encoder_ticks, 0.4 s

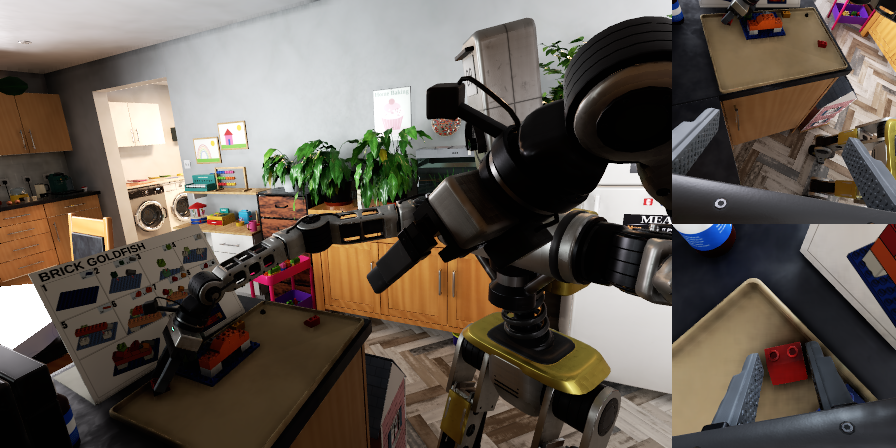R joints 86 34 -102 44 -89 42 12, 711 -341 940, 59 2 -81, 3 -100 0, 39. L joints 102 48 -60 79 -51 96 -38, 457 171 1283, 1 -74 -68, -100 -5 3, 110. Torso joints 437. Base. Camera 703 417 1413, -49 -84 -25, -85 52 -7
3022,2432,892,2545,1033,2528,2180,39,3203,2592,1361,2944,1464,3137,1618,110,437,0,0,2048

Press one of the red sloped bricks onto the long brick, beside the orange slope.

3028,2443,889,2567,1025,2525,2187,0,3203,2593,1361,2945,1464,3137,1618,110,437,0,0,2048
